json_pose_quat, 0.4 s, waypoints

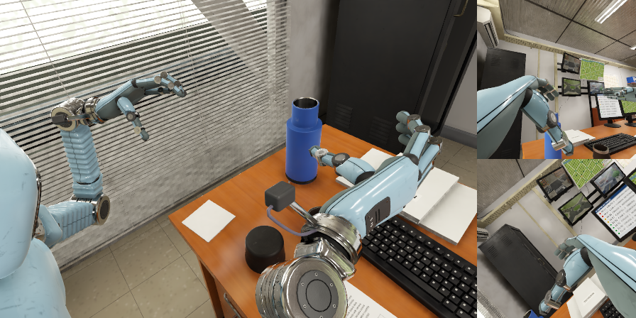R 629 -178 376, 49 87 -7, 86 -47 20, 108, tips 16 23 126, 25 155 127, 7 155 127, -11 156 122, -28 156 103. L 490 240 318, 26 -79 -56, -77 18 -61, 108, tips 16 -23 126, 25 -155 127, 7 -155 127, -11 -156 122, -28 -156 103. Camera 294 -348 618, 45 66 -61, 78 -61 -9
{"right": {"position": [0.629, -0.178, 0.376], "rotation": [0.281, -0.594, -0.430, -0.619], "gripper": 0.108, "thumb": [0.016, 0.023, 0.126], "index": [0.025, 0.155, 0.127], "middle": [0.007, 0.155, 0.127], "ring": [-0.011, 0.156, 0.122], "little": [-0.028, 0.156, 0.103]}, "left": {"position": [0.490, 0.240, 0.318], "rotation": [0.097, 0.447, -0.761, 0.461], "gripper": 0.108, "thumb": [0.016, -0.023, 0.126], "index": [0.025, -0.155, 0.127], "middle": [0.007, -0.155, 0.127], "ring": [-0.011, -0.156, 0.122], "little": [-0.028, -0.156, 0.103]}}

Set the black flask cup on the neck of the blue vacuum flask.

{"right": {"position": [0.700, -0.119, 0.316], "rotation": [0.345, -0.517, -0.486, -0.614]}, "left": {"position": [0.508, 0.149, 0.278], "rotation": [0.077, 0.322, -0.877, 0.348]}}
